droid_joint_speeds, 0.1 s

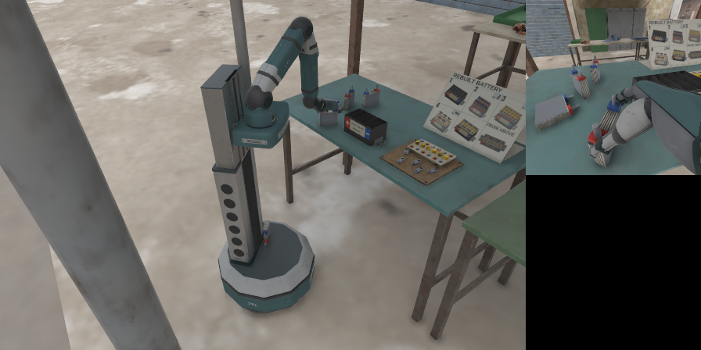R joints -59 45 133 -51 57, 285 449 932, -20 64 -74, 95 30 0, 92, tips 16 -7 125, 21 99 126, 4 102 125. Torso joints 730. Base. Camera 550 -1361 1919, -28 74 -61, 95 29 -9

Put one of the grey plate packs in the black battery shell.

[0.00, 0.00, -0.01, 0.01, 0.00, 0.19, 0.000, 0.000, 0.000, 0.008, -0.011, -0.008, 0.000, 0.000, 0.000, 0.000, 0.000, 0.000, 0.00]
